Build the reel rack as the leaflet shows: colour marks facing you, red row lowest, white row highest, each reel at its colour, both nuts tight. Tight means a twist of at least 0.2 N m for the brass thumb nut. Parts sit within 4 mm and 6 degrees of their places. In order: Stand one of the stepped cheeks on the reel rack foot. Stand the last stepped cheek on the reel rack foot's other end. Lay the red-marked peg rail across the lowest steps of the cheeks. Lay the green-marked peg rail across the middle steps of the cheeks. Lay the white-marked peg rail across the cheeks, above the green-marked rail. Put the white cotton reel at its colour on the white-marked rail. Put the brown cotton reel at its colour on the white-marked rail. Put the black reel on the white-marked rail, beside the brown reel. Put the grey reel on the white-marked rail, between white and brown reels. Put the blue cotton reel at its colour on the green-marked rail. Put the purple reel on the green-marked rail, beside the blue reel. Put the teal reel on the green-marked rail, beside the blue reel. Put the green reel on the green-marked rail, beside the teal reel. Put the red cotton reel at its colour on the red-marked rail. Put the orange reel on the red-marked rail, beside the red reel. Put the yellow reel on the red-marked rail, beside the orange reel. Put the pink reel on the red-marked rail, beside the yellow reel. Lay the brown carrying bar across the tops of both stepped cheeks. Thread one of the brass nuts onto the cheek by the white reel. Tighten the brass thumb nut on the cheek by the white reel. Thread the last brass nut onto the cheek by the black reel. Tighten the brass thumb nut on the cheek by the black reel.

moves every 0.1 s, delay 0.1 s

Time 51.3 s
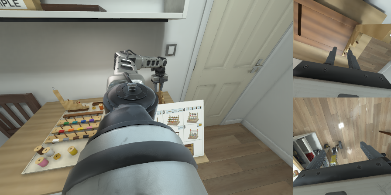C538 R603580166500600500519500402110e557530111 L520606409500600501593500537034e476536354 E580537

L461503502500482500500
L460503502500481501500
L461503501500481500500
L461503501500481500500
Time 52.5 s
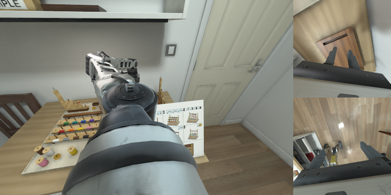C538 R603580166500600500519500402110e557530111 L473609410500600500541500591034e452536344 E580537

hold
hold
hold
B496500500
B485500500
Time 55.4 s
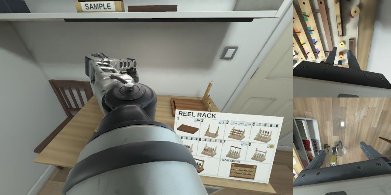C538 R602579167500600500519500402110e557530111 L473609410500600501540500592034e452536344 E580537

L491489500500495500500
L481495500500491500500
L472504500500487500500
L469508501500485499500
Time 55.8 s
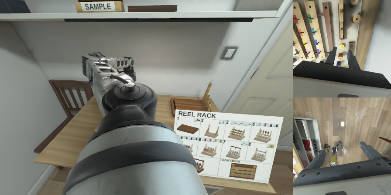C538 R602579167500600500519500402110e557530111 L467607410499600500530500595034e450535342 E580537

L470509501500485499500
L474510500500488500500
L481511500500491500500
L490511500
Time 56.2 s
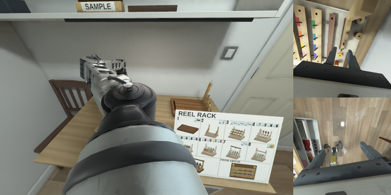C538 R602579167500600500519500402110e557530111 L454612410500600500509500600034e448538341 E580537

L497509501
L500505501
hold
hold
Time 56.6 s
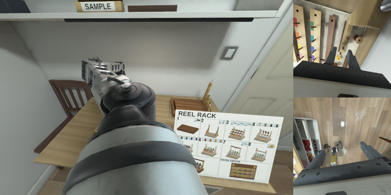C538 R602579167500600500519500402110e557530111 L453614411500600500508500600034e449540341 E580537

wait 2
L501512501
L502524503499500500500
L502528503
L501526502
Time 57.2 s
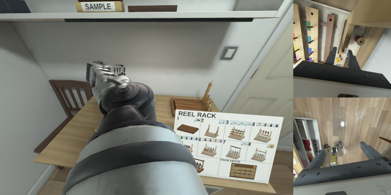C538 R602579167500600500519500402110e557530111 L454621411501600499508501600034e451543343 E580537

L500519500
L500512500
hold
L500502500
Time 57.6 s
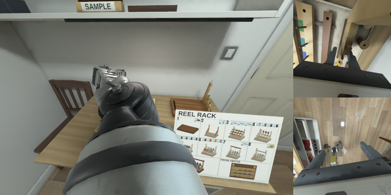C538 R602579167500600500519500402110e557530111 L454629411500600499508501600034e455548344 E580537

L500500500
L500500500500500501466
hold
hold
L500500500
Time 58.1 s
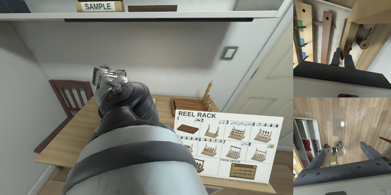C538 R602579167500600500519500402110e557530111 L454629411500600499508501600011e455548344 E580537

hold
hold
L500490500
L500481500
L500476500
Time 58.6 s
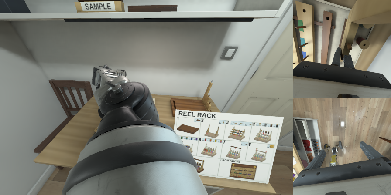C538 R602579166500600500519500402110e557530111 L454627411500600499508501600011e454547344 E580537

L500475500
L502475500500501500500
L506476498500503500500
L514484497500507500500
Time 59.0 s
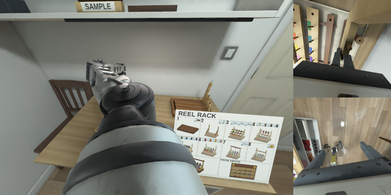C538 R602579166500600500519500402110e557530111 L454616411500600500509500600011e451541342 E580537

L523494496500510500500
L532499494500514500500
L538500493500517500500
L540499493500519500500
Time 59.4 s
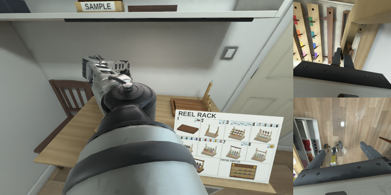C538 R602579166500600500519500402110e557530111 L463612410500600500524500597011e450538342 E580537

L541499493500519499500
L541500492500518499500
L540500492500518500500
L541499493500519500500
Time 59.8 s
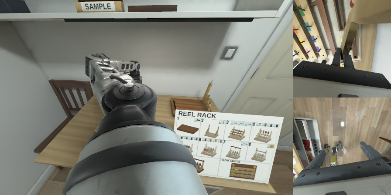C538 R602579167500600500519500402110e557530111 L481612407500600500550500587011e452537344 E580537

L541499493500519500500
L540499492500518500500
L540499492500518500500
L541499493500518500500
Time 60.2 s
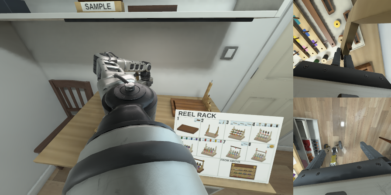C538 R602579167500600500519500402110e557530111 L499612404500600500572500569011e459536348 E580537

L541499493500518500500
L540499493500519500500
L540499492500519500500
L540499492500518500500
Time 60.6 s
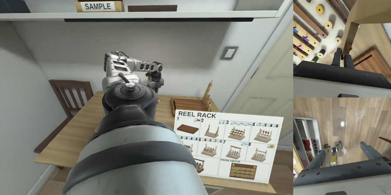C538 R602579167500600500519500402110e557530111 L517612401500600500589500546011e468536352 E580537

L540499493500518500500
L540499493501518500500
L541500493501518500500
L540500493500518499500
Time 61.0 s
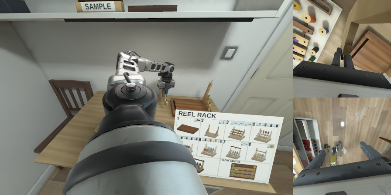C538 R602579166500600500519500402110e557530111 L535612398499600500598501520011e480537355 E580537

L537503493500517499500
L527512495501513500500
L517520497501508500500
L507519499
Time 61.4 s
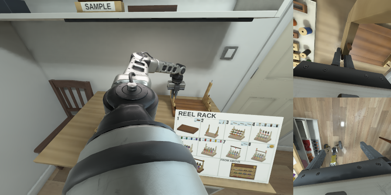C538 R602579167500600500519500402110e557530111 L550614395500600500600500495011e493538357 E580537

L501513500
L500506500500500500500
hold
hold
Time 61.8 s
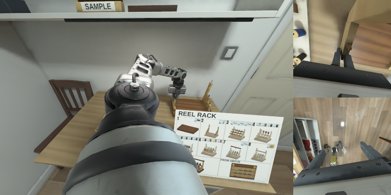C538 R602579166500600500519500402110e557530111 L552620395500600500600500492011e497540356 E580537

hold
hold
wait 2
L505500499e505497500
L510501498501500500500
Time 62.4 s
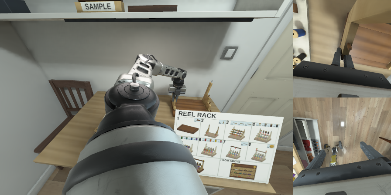C538 R602579167500600500519500402110e557530111 L552620395500600500600500492011e497540356 E580537

L510501498
L505502499501501500500
L502503500
L501505500
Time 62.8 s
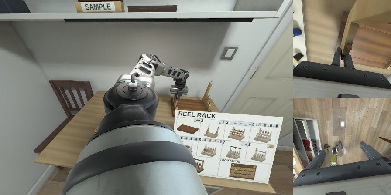C538 R602580167500600500519500402110e557530111 L556621395500600501600500491011e500540356 E580537

L500508500
L500510500
L500512500
L500513501
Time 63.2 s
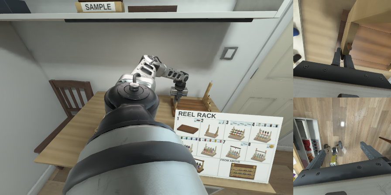C538 R602580167500600500519500402110e557530111 L556625395500600501600500491011e502541356 E580537

L500508501
hold
hold
L500501501501500500519
hold
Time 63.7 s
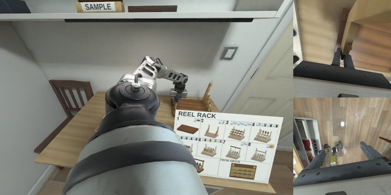C538 R602580167500600500519500402110e557530111 L556628395500600501600500491011e503542356 E580537

hold
hold
L500493499500500500522
L500480500
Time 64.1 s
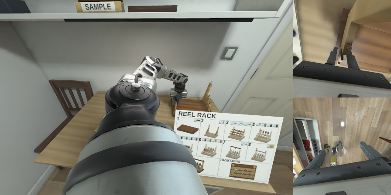C538 R602580166500600500519500402110e557530111 L556628395500600502600500491045e502542356 E580537

L498468500500499499500
L494461500500497500500
L485465500500494500500
L473475501499489500500
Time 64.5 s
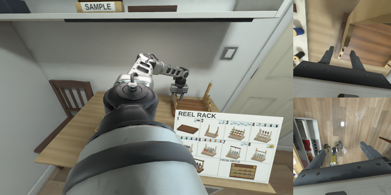C538 R603580167500600500519500402110e557530111 L555616395500600502600500494052e497538357 E580537

L463484502499485500500
L458487503499483500500
L456488502499482500500e460501492
L456488502500483501500e463504490
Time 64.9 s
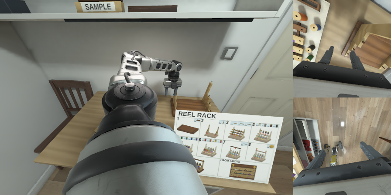C538 R602580167500600500519500402110e557530111 L540607395501600501599499514052e481536355 E580537

L461490502500485501500e469505491
L468492501499487500500
L476494501499490500500
L485496501500494500500
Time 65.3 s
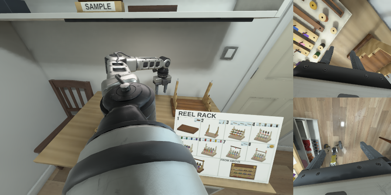C538 R603579167500600500519500402110e557530111 L523602396500600501593500537052e467538351 E580537

L492498501500497500500
hold
hold
hold
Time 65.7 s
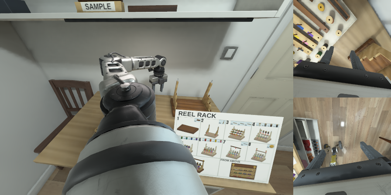C538 R602579167500600500519500402110e557530111 L519601396500600501591500543052e463538350 E580537

B500500495
B500500482
B500500464
R500500499 L502499499 B500500449
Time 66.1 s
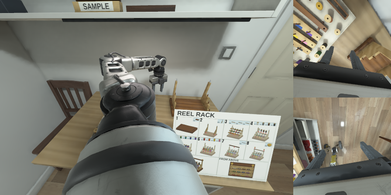C538 R602579166500600500519500402110e557530111 L519601396500600500591500542052e463538350 E580537

B500500441
R499500499 B500500441
B500500448
R500500500 B500500461
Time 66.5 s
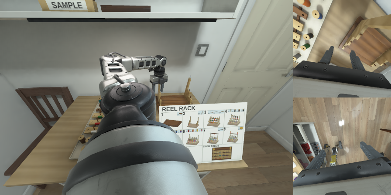C538 R602579166500600500519500402110e556530111 L519601396500600500591500542052e463538350 E580537

B500500479
R501500501 L499500501 B504500494
L498501501 B513500501
B526500502
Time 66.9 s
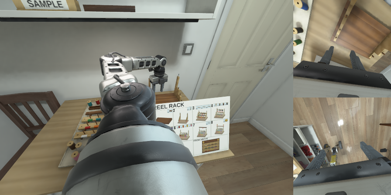C538 R603579166500600500519500402110e557530111 L519601396500600501591500542052e464538350 E580537

R502501501 B539500501
L502500500 B550500500
B557500500
B561500500
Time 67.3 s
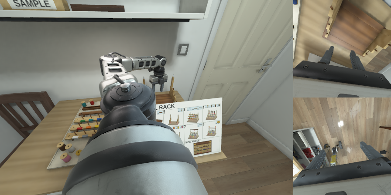C538 R603579167500600500519500402110e557530111 L519601396500600501591500542052e464538350 E580537

B562500500
B560500500
B555500501
B547500501
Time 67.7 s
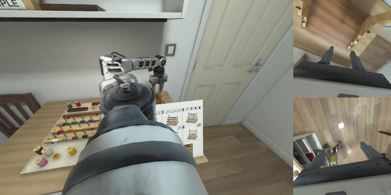C538 R602579167500600500519500402110e556530111 L518601396500600500591500542052e463538350 E580537

B537500500
B525500500
B512500500
B502500504
